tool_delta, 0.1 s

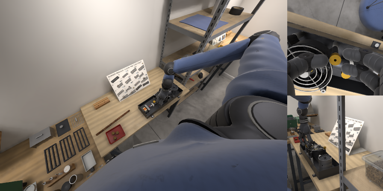R 169 769 472, -1 100 0, -63 0 -77, 24, tips 0 -24 158, 15 22 161, -15 23 161. Base. Head -24 55. Camera 1724, 0 82 57, 100 0 0

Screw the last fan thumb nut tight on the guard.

R500500500500501451501t500500500i500500500m500500500
